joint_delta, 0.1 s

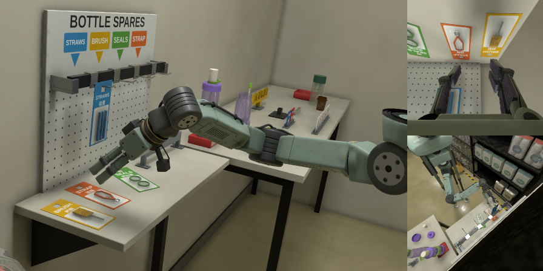R joints 27 75 -70 109 41 -97 62, 825 198 107, 68 4 -73, -7 100 -1, 60. Torso joints 612. Base. Camera 234 986 508, 40 -87 -29, -88 -45 13

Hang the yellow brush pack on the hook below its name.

R423523540366642441468500 B500500500
